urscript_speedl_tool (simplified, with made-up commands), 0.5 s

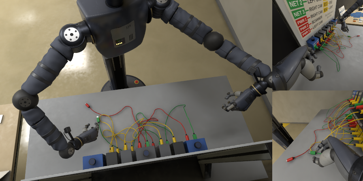R -257 1032 236, -12 72 68, 99 2 16, 14, tips 15 26 124, 15 67 125, 6 44 74, -10 40 66, -21 40 60. L 443 811 301, -41 88 23, 49 0 87, 16, tips 17 -25 106, 17 -69 107, 7 -44 74, -10 -40 66, -22 -40 59. Base. Camera 1108, 1 91 41, 100 -1 0

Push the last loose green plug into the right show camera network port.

right: speedl(in_tool([-0.032, 0.027, 0.042, -0.09, 0.08, 0.03]), a=5)
right: rq_move(217)
right: set_thumb([0.000, 0.000, 0.000])
right: set_index([0.000, 0.000, 0.000])
right: set_middle([0.000, 0.000, 0.000])
right: set_ring([0.000, 0.000, 0.000])
right: set_little([0.000, 0.000, 0.000])
left: speedl(in_tool([0.000, 0.000, 0.000, 0.00, 0.00, 0.00]), a=5)
left: rq_move(213)
left: set_thumb([0.000, 0.000, 0.000])
left: set_index([0.000, 0.000, 0.000])
left: set_middle([0.000, 0.000, 0.000])
left: set_ring([0.000, 0.000, 0.000])
left: set_little([0.000, 0.000, 0.000])
set_base([0.000, 0.000, 0.000])
